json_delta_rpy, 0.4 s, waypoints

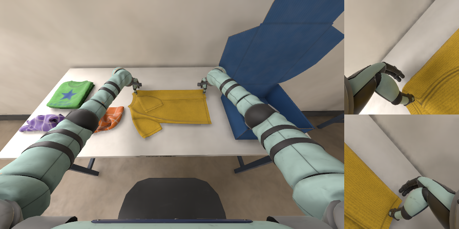R 714 -206 29, 0 0 -100, 100 1 0, 45, tips 13 10 105, 18 68 105, 3 68 105. L 710 232 29, 0 -1 -100, -100 -1 0, 45, tips 12 -11 105, 18 -68 106, 3 -68 106. Base. Head 0 48. Camera 135 0 563, 57 0 -82, 0 -100 0

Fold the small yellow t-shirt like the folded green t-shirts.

{"right": {"position": {"x": -28.6, "y": 5.9, "z": 59.7}, "thumb": {"thumb_x": 0.1, "thumb_y": 0.1, "thumb_z": 0.0}, "middle": {"middle_x": 0.0, "middle_y": -0.4, "middle_z": -0.2}}, "left": {"position": {"x": -20.3, "y": 1.2, "z": 62.1}, "thumb": {"thumb_x": 0.4, "thumb_y": 0.3, "thumb_z": 0.0}, "index": {"index_x": 0.0, "index_y": 0.1, "index_z": 0.0}, "middle": {"middle_x": -0.2, "middle_y": -0.8, "middle_z": -0.4}}}
